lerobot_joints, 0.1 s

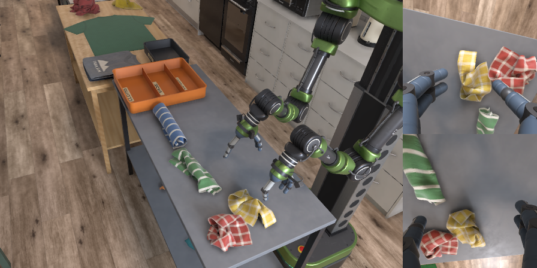R joints -25 20 110 -17 -92 -160, 562 -35 182, 0 0 -100, -100 2 0, 126, tips 0 -75 145, 12 74 147, -12 74 146. L joints -5 14 118 -8 -92 -170, 560 195 181, 0 0 -100, 99 14 0, 66, tips 0 42 146, 12 -41 147, -12 -41 147. Torso joints 658. Base. Camera 1146 742 1083, -34 -67 -65, -91 41 5
{"right_j1.pos": -24.8, "right_j2.pos": 19.5, "right_j3.pos": 109.7, "right_j4.pos": -16.6, "right_j5.pos": -92.1, "right_j6.pos": -160.1, "right_grip.pos": 100, "right_thumb_x.pos": 0.0, "right_thumb_y.pos": -74.9, "right_thumb_z.pos": 145.2, "right_index_x.pos": 11.5, "right_index_y.pos": 74.0, "right_index_z.pos": 146.7, "right_middle_x.pos": -11.5, "right_middle_y.pos": 74.1, "right_middle_z.pos": 146.4, "left_j1.pos": -5.0, "left_j2.pos": 14.0, "left_j3.pos": 117.7, "left_j4.pos": -8.5, "left_j5.pos": -92.3, "left_j6.pos": -170.5, "left_grip.pos": 52, "left_thumb_x.pos": 0.0, "left_thumb_y.pos": 42.3, "left_thumb_z.pos": 145.6, "left_index_x.pos": 11.5, "left_index_y.pos": -40.7, "left_index_z.pos": 146.8, "left_middle_x.pos": -11.5, "left_middle_y.pos": -40.7, "left_middle_z.pos": 146.8, "t1.pos": 658.5, "forward.pos": 0.0, "left.pos": 0.0, "turn_left.pos": 0.0}

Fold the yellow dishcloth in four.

{"right_j1.pos": -23.1, "right_j2.pos": 17.7, "right_j3.pos": 110.8, "right_j4.pos": -14.5, "right_j5.pos": -90.8, "right_j6.pos": -160.0, "right_grip.pos": 98, "right_thumb_x.pos": 0.0, "right_thumb_y.pos": -67.4, "right_thumb_z.pos": 145.2, "right_index_x.pos": 11.5, "right_index_y.pos": 67.5, "right_index_z.pos": 146.7, "right_middle_x.pos": -11.5, "right_middle_y.pos": 67.1, "right_middle_z.pos": 146.4, "left_j1.pos": -5.3, "left_j2.pos": 13.6, "left_j3.pos": 115.5, "left_j4.pos": -5.5, "left_j5.pos": -89.4, "left_j6.pos": -167.9, "left_grip.pos": 48, "left_thumb_x.pos": 0.0, "left_thumb_y.pos": 38.8, "left_thumb_z.pos": 145.6, "left_index_x.pos": 11.5, "left_index_y.pos": -37.2, "left_index_z.pos": 146.8, "left_middle_x.pos": -11.5, "left_middle_y.pos": -37.2, "left_middle_z.pos": 146.8, "t1.pos": 658.4, "forward.pos": 0.0, "left.pos": 0.0, "turn_left.pos": 0.0}
